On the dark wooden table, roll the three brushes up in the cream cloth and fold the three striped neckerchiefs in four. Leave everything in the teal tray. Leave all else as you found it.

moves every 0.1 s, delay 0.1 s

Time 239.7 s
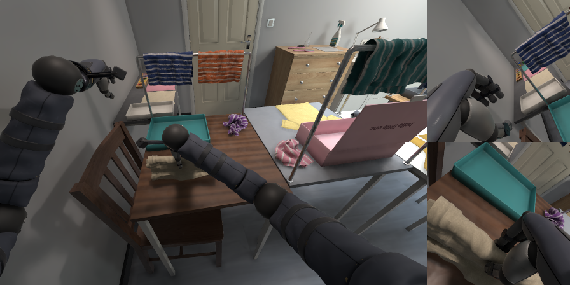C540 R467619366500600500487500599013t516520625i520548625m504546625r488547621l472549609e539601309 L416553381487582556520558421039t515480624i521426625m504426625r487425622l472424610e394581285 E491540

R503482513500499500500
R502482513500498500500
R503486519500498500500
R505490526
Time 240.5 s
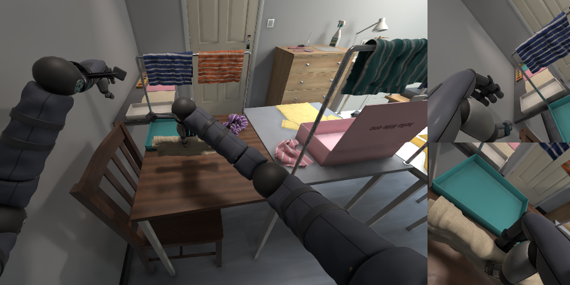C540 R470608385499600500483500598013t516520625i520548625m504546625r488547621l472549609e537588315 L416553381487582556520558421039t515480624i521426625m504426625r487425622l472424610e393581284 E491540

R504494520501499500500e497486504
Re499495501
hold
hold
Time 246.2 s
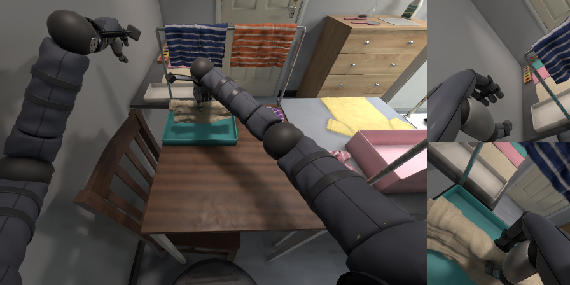C548 R485608400500600500490500600013t516520625i520548625m504546625r488547621l472549609e542576316 L429550389491582557513558419039t515480624i521426625m504426625r487425622l472424610e399578295 E496548

R498514515e484486500
R499513509e489491500
R500514506e491494500
R500514506e488494499
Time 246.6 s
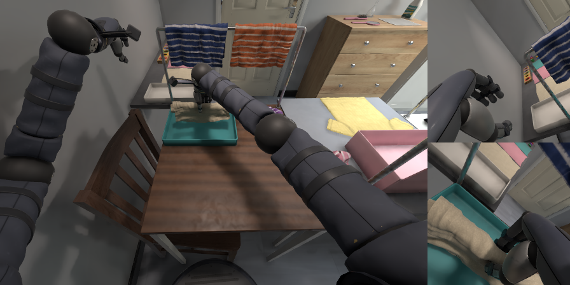C548 R484614406500600500490500600013t516520625i520548625m504546625r488547621l472549609e536569316 L430550389491582557513558419039t515480624i521426625m504426625r487425622l472424610e399578295 E496548

R499514506500500500500e483493497
R499513506e478492494
R499511502e488497497
R500509498e503504501
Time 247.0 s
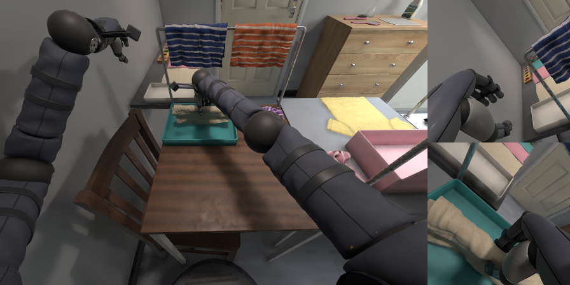C548 R484620408500600500490500600013t516520625i520548625m504546625r488547621l472549609e528566315 L429550389491582557513558419039t515480624i521426625m504426625r487425622l472424610e399578295 E496548

R501510496e511508501
R501510495e511508503
R500508494e513507503
R500506492e516507504
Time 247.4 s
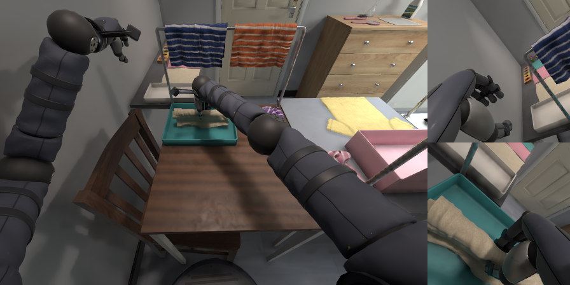C548 R484625406500600500490500600013t516520625i520548625m504546625r488547621l472549609e531568315 L429550389491582557513558419039t515480624i521426625m504426625r487425622l472424610e399578295 E496548

R500504491e517505504
R501504491e516504503
R500504491e514502502
R500505491e512502502
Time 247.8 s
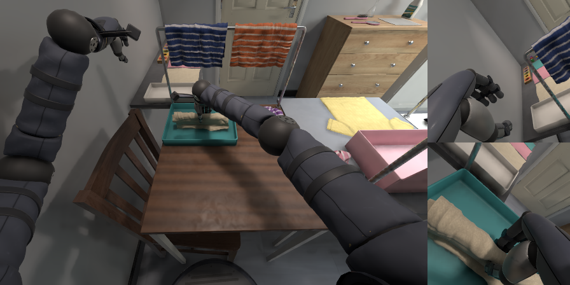C548 R484627403500600500490500600013t516520625i520548625m504546625r488547621l472549609e538571317 L429550389492582557513558419039t515480624i521426625m504426625r487425622l472424610e399578295 E496548

R500504491e511502502
R500504491
R501504491
R500504491
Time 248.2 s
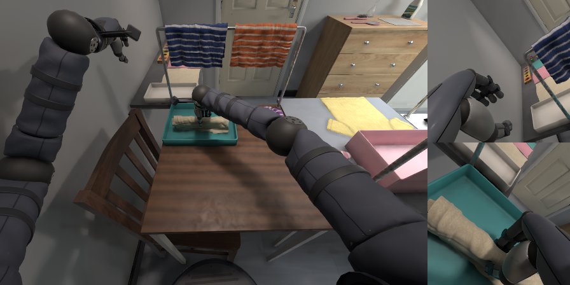C548 R484629399500600500490500600013t516520625i520548625m504546625r488547621l472549609e543572317 L429550389492582557513558419039t515480624i521426625m504426625r487425622l472424610e399578295 E496548

R500504491
R500504490
R501504491
R501503491
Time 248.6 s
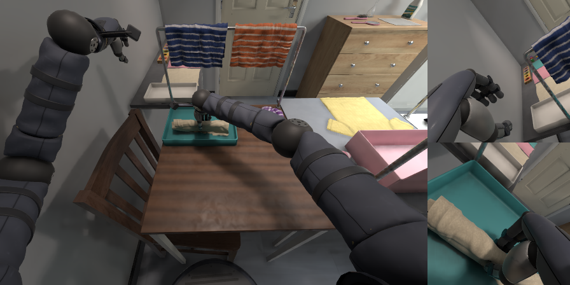C548 R484631395500600500490500600013t516520625i520548625m504546625r488547621l472549609e547574317 L429550389492582557513558419039t515480624i521426625m504426625r487425622l472424610e399578295 E496548

R500503491
R500503492
R500502494
hold
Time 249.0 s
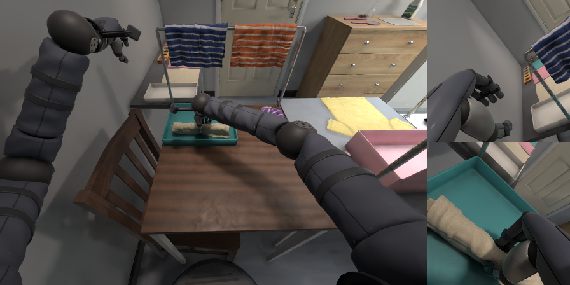C548 R484632391500600500490500600013t516520625i520548625m504546625r488547621l472549609e550576317 L429550389491582557513558419039t515480624i521426625m504426625r487425622l472424610e399578295 E496548

hold
hold
R500503500
R500506499
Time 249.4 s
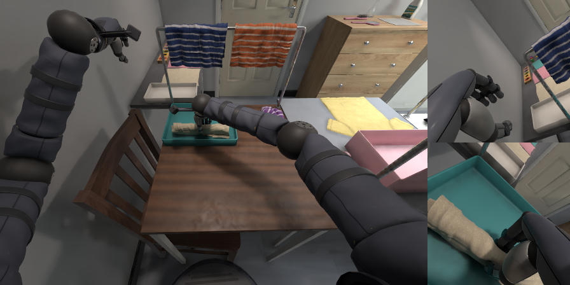C548 R484633391500600500490500600013t516520625i520548625m504546625r488547621l472549609e551576317 L429550389491582557513558419039t515480624i521426625m504426625r487425622l472424610e399578295 E496548

R500508498
R499507498
R500506496
R500506494
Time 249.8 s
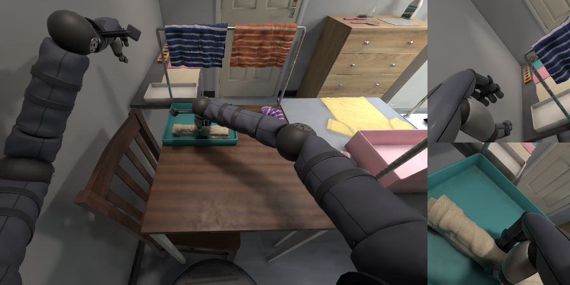C548 R484635391500600500490500600013t516520625i520548625m504546625r488547621l472549609e550577317 L429550390491582557513558419039t515480624i521426625m504426625r487425622l472424610e399578295 E496548

R500507494
R501508494
R501509493
R501510493
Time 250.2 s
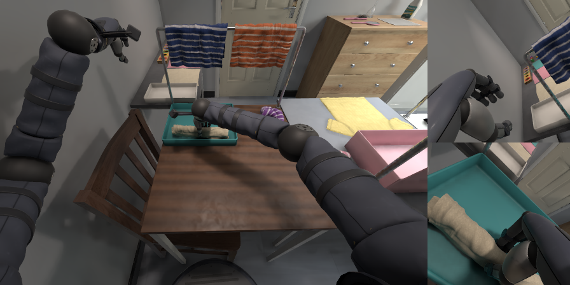C548 R484635389500600501490499600013t516519625i520548625m504546624r488547621l472549609e552578317 L429550390491582557513558419039t515480624i521426625m504426625r487425622l472424610e399578295 E496548

hold
hold
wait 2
R501506499i500494498m500499500r500502501l500501500
R501502501t499514498i501501500m500506501r500507501l500505500
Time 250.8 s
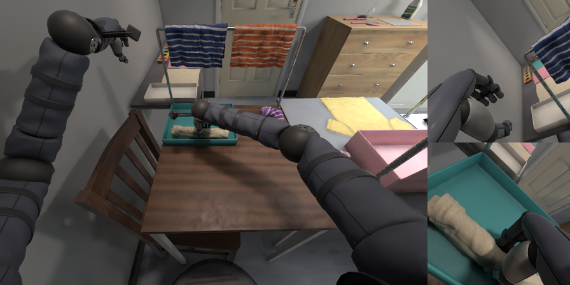C548 R484635388500600501490499600013t516519625i520548625m504546624r488547621l472549609e553578317 L429550390491582557513558419039t515480624i521426625m504426625r487425622l472424610e399578295 E496548

Rt499510499i501512500m500514501r500517502l499518501
R500502502t499513500i500511500r500508500l499511500
Rt500503500i499519499m501516500r500513500l500512500
R500501501t500505500i500512499m500507500r500504499l501504499
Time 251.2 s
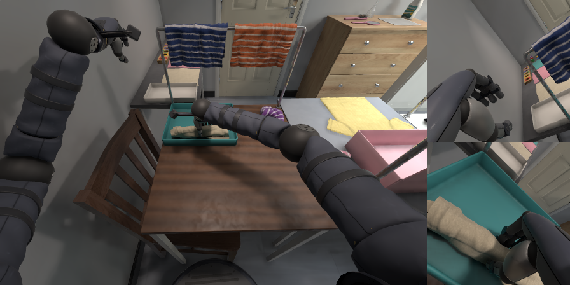C548 R484635388500600500490500600015t515525624i521554626m504555625r487558622l471560610e552578317 L429550389491582557513558419039t515480624i521426625m504426625r487425622l472424610e399578295 E496548

R500500501t500495499i500513499m500511500r500510500l501509500
R500500502t500498500i500502500m500503500r500504500l501505499
R500499501t500491500i500505501m500508500r500509500l501509500
Ri500502501
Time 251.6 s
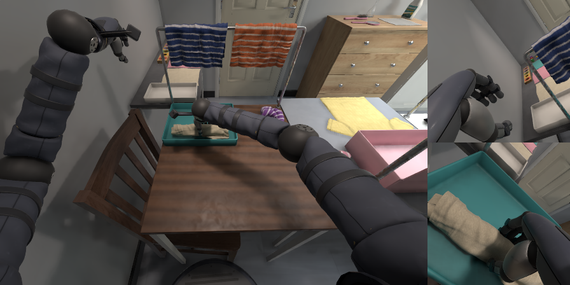C548 R484635389500600500490500600029t515527624i521572625m504569625r487568622l472570610e552578317 L429550389491582557513558419039t515480624i521426625m504426625r487425622l472424610e399578295 E496548

hold
hold
hold
Rt500497500i500503500m500502500r500503500l500503500
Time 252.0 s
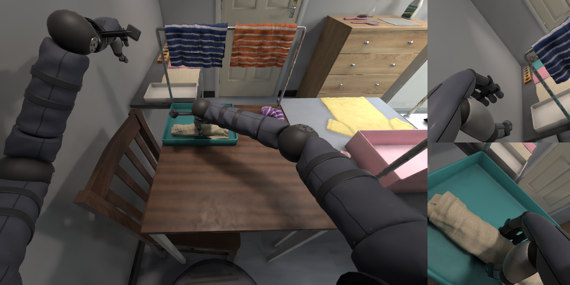C548 R484635389500600500490500600038t515521624i521573626m504574625r487574622l473576610e552578317 L429550389491582557513558419039t515480624i521426625m504426625r487425622l472424610e399578295 E496548

hold
R500499501r500502500
Rm500501500
Rt500497500i500503500m500503500r500503500l500503500
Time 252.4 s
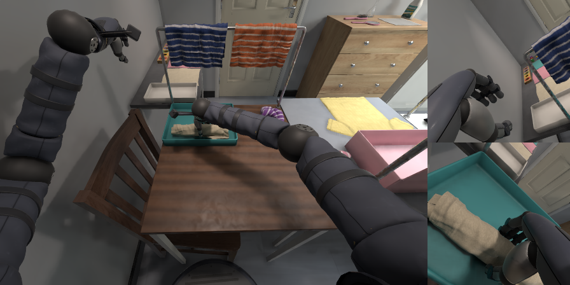C548 R484635389500600500490500600043t515518624i521576626m504576625r487577622l473579610e552578317 L429550389491582557513558419039t515480624i521426625m504426625r487425622l472424610e399578295 E496548

hold
Ri500502500r500502500
hold
Rt501497500i500503500m500503500r500503500l500502500
hold
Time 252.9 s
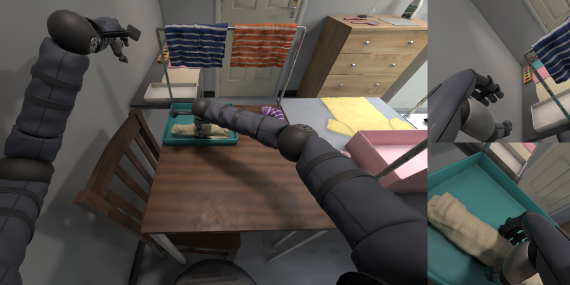C548 R484635389500600500490500600049t514515624i521579626m504579625r487579621l473582610e552578317 L429550389491582557513558419039t515480624i521426625m504426625r487425622l472424610e399578295 E496548

R500499500i500502500r500502500
Rt500499500
Rt500497500i500502500m500502500r500502500l500502500
R501495500
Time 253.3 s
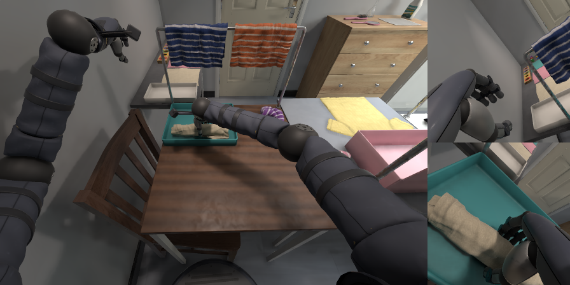C548 R484635389500600500490500600054t515513624i521581626m504581625r487582621l473583610e552578317 L429550389491582557513558419039t515480624i521426625m504426625r487425622l472424610e399578295 E496548

R501490500t500496500i500504500m500504500r500504500l500504500e504492502
R500488500
R500487499
R501484498502500500500
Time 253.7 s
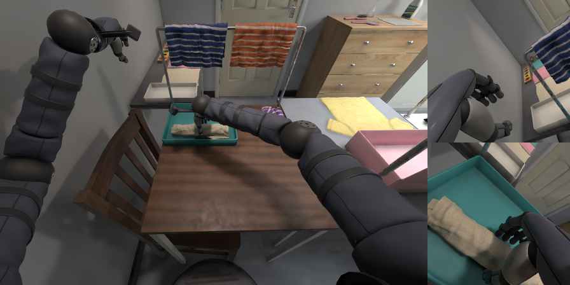C548 R484631389500600500490500600061t515509624i521585626m504585625r487585622l472588610e552575318 L429550389491582557513558419039t515480624i521426625m504426625r487425622l472424610e399578295 E496548

R503480498505500501500t500499500r500501500
R503479497506500501500l500501500
R504479497506500501500t500499500i500501500m500501500
R503479497506500500500
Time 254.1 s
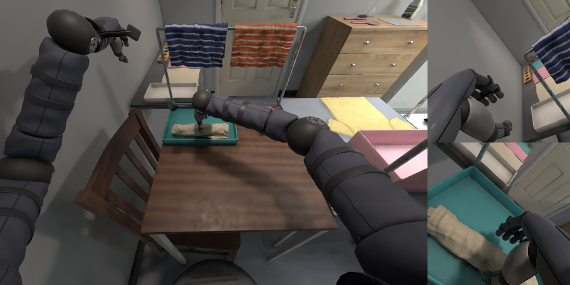C548 R485624388499600506490494599062t515508624i521585626m504586625r487586621l472588610e557573318 L429550390492582557513558419039t515480624i521426625m504426625r487425622l472424610e399578295 E496548

R503481497506500500500
R502488498l500501499
hold
R500500500500500500500l500502499
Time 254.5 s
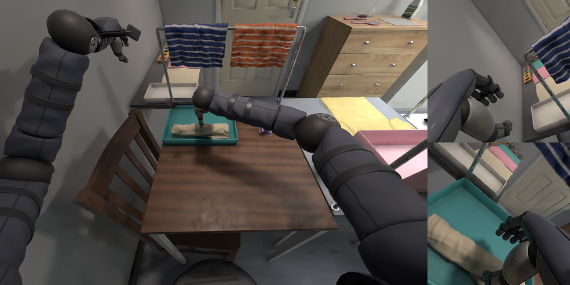C548 R486616388499599514490486599064t515508624i521586626m504586625r487587621l473588610e561571319 L429550390492582557513558419039t515480624i521426625m504426625r487425622l472424610e399578295 E496548

Rl499504499
hold
R500500500e498510498
Rl500501500e496523494
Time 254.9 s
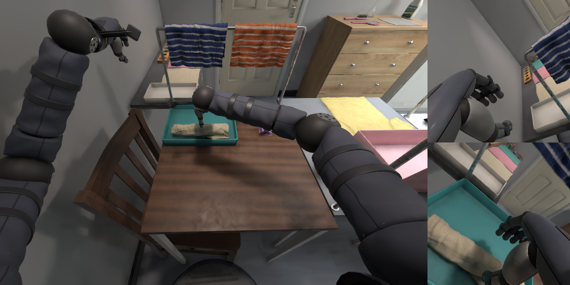C548 R486616388499599514490486599064t515508624i521586626m504586625r487587621l473589609e561571318 L429550389491582557513558419039t515480624i521426625m504426625r487425622l472424610e399578295 E496548

Rl500499500e493530492
Re491530491
Re489530489
Re486528488
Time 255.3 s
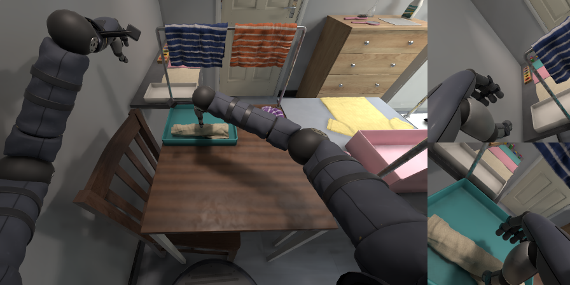C548 R486616388499599513490487599064t515508624i521586626m504586625r487587621l472589609e558582315 L429550389491582557513558419039t515480624i521426625m504426625r487425622l472424610e399578295 E496548

Re484527487
Re482525487
Re480523486
Re478521485
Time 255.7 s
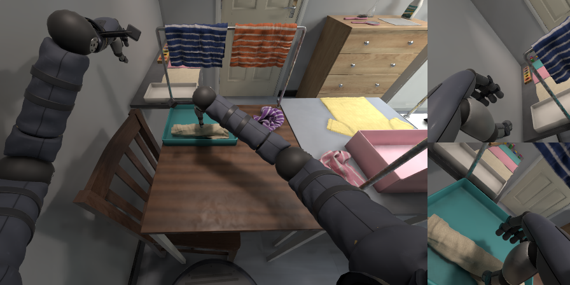C548 R486616388499599513490487599064t515508624i521586626m504586625r487587621l472589609e552593310 L429550389491582557513558419039t515480624i521426625m504426625r487425622l472424610e399578295 E496548

Re477519485
Re479515486
hold
hold
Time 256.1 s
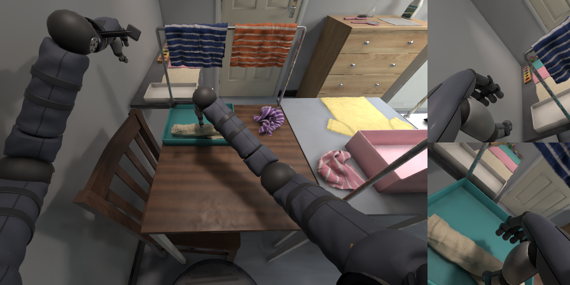C548 R486616388499599513490487599064t515508624i521586626m504586625r487587621l472589609e542601304 L429550389491582557513558419039t515480624i521426625m504426625r487425622l472424610e399578295 E496548

hold
R508488503506500501500r500499500l500499500e514500503 L504500511502501500500t500501500i500499500m500499500r500499500l500499500
R515476505511499501500r500498500l500498500e525500504 L506499522504502501500t500502500l500498500
R518471506513499502500t500507500i500497500m500498500e528499504 L509499527504503501500i500499500m500499500r500499500
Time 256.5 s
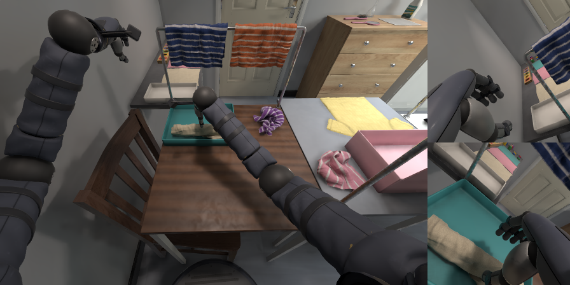C548 R487614388498599517490483598064t515508624i521586626m504586625r487587621l472589609e544602304 L430550391492581558512559420040t515480624i521426625m504426625r487425622l472424610e400578296 E496548

R518471505513499502500t500503500m500497500r500498500l500498500e530496505 L509499527504503501500i500499500m500498500r500499500l500498500
R517471505513498501500t500508500i500496500e528496504 L507499526505503501500i500499500m500499500r500499500
R516471506513498501500t501514499i500493500m500495500r500498500e522498501 L507499525505503500500t501501500i500498500m500499500r500498500
R515469511513498502500t500499500i500499500m500499500r500499500l500499500e518496502 L510500520506503500500i500499500
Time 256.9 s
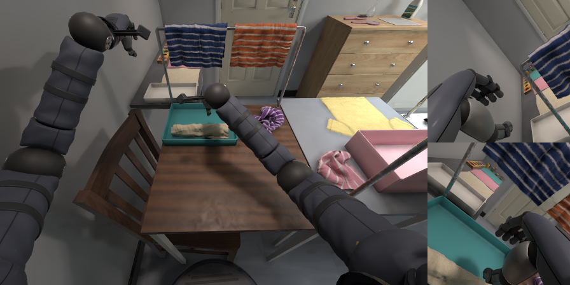C548 R495601391496593536489464593057t515512624i521583626m504584625r487584621l472586609e556601306 L433549403493577563508563423043t514482624i521424625m504424625r487424622l472421610e405577299 E496548

R514466516514499503500t500495500m500499500r500499500l500499500e522487507 L514499515506504500500t500502500i500499500m500499500l500499500
R514464518514499502500i500502500r500499500l500499500e521484508 L515499512506504500500
R514463518514498502500t500498500m500499500r500498500l500499500e516488505 L516499512506504500500i500499500m500499500r500499500l500499500
R513464518515498502500i500499500l500499500e511492503 L515500512506504500500m500499500
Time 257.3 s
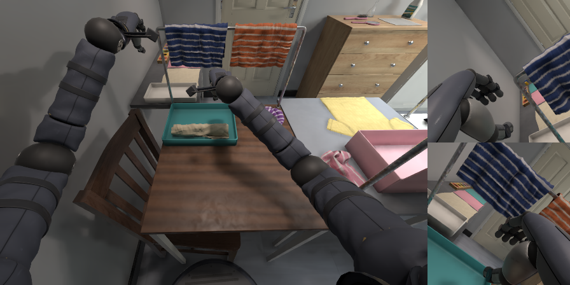C548 R501587398492584554488446583054t515513624i521582626m504582625r487583622l472585609e565596308 L439549411497572569504570428045t515483624i521423625m504423625r487422622l472421610e409577301 E496548

R513464519515498503500m501500500l500499500e509493503 L515499512506504500500t500501500i500499500m500499500l500499500
R514464519514498503500t500506500i500497500m500499500r500499500l500499500e508492503 L515499512506504500500
R513466519514499502500t500501500i500500499m500500501l500499500e506491504 L516499512506504500500
R510472519511499502500t500505500i500497500m500498500 L513499511506503500500
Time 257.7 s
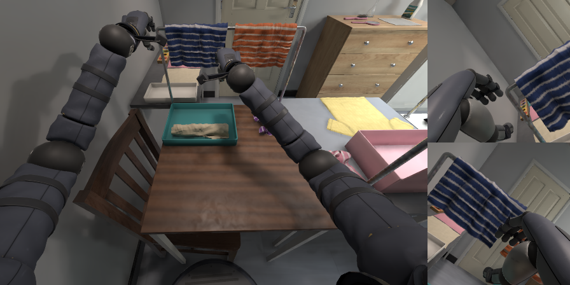C548 R506570407487570570488429569053t515514624i521580626m504581625r487581622l472583609e569593309 L446549417501566575499575434047t515484624i521422625m504422625r487422622l472420610e413577303 E496548

R506478520508499502500t500498500i500501500m500499500r500499500 L510500511504502500500i500499500m500499500r500499500l500499500
R504481521507499501500i500500501 L508500511503502500500
R503482521507499501500i500501500 L508499511504503500500t500501500
R504482520506499501500 L508499511504503500500
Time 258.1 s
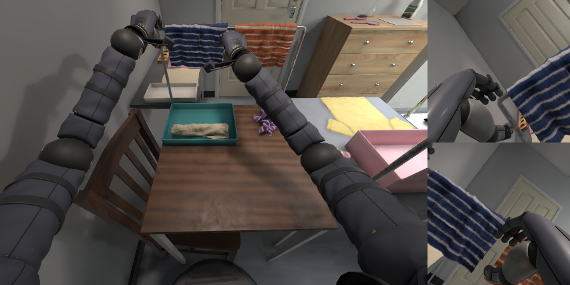C548 R509559416485560579489420559050t515515624i521580626m504580625r487580622l472583609e569588312 L451548422504561579497579439048t515485624i521422625m504421625r487421622l472419610e418577305 E496548

R504482520506499501500i500499500m500499500l500499500 L509500511504502499500r500499500
R504482521507499502500 L509500511504502499500
R503483519506499502500 L508500510503502500500
R502489512504499501500 L504500506502501500500
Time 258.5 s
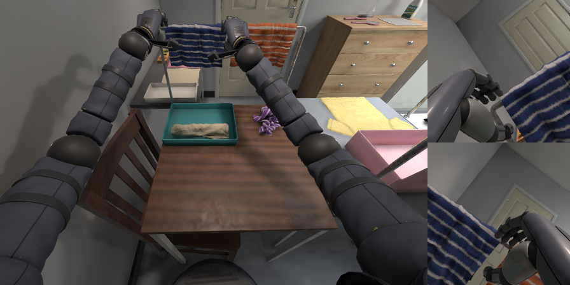C548 R511551425483552584490414551051t515514624i521579626m504580625r487580622l472582609e565583315 L455548427508556583495583444049t515485624i521421625m504421625r487420622l472419610e422576307 E496548

hold
hold
L500499499
hold
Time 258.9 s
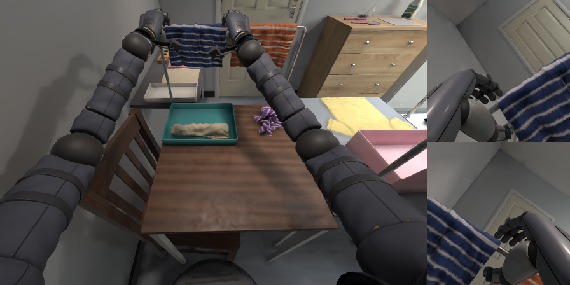C548 R511549429481549585490413547051t515514624i521579626m504579625r487580622l472582609e564580316 L456548428509554584495584446049t515485624i521421625m504421625r487420622l472419610e424575307 E496548

hold
R498499506 L502500507
R497498511 L505499515
R496499514 L506499518
